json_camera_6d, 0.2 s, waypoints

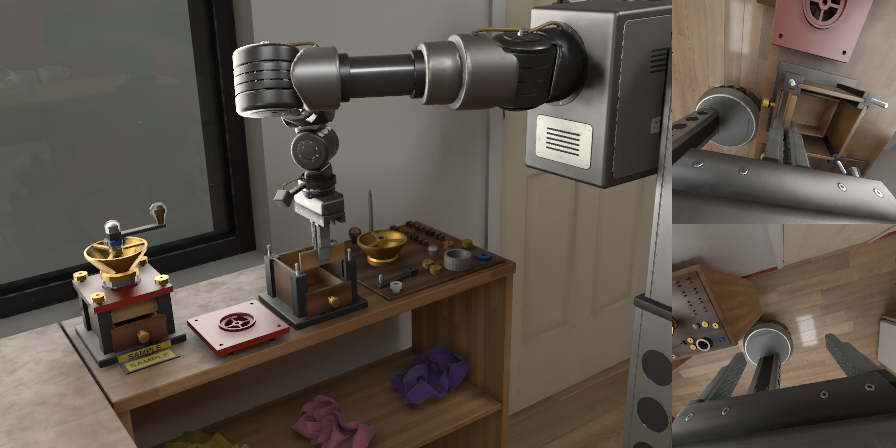R 546 -351 1756, 5 94 35, 85 -22 47, 110. L -27 55 1428, 5 94 35, -52 -27 81, 5. Base. Camera 674, -5 -94 -35
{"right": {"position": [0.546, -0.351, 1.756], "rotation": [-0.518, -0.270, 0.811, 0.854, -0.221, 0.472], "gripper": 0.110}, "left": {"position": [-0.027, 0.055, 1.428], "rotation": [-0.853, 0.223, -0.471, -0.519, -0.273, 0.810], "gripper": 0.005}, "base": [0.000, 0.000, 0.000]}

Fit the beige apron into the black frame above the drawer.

{"right": {"position": [0.546, -0.351, 1.756], "rotation": [-0.518, -0.271, 0.811, 0.854, -0.221, 0.472], "gripper": 0.110}, "left": {"position": [-0.026, 0.060, 1.430], "rotation": [-0.855, 0.218, -0.469, -0.516, -0.274, 0.812], "gripper": 0.000}, "base": [0.000, 0.000, 0.000]}
